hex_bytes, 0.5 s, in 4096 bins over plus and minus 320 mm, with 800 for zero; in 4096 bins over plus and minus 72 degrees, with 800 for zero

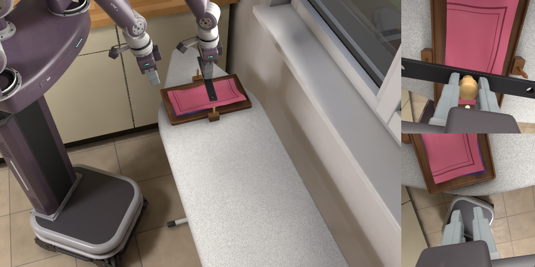R -145 930 983, 19 98 5, 23 0 -97, 16. L 25 971 1058, 0 100 0, 20 0 -98, 25. Base. Camera 1975, 0 78 63, 100 0 0

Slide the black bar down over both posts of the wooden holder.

800800800800800800D4780882B80280580378AFFF800800800
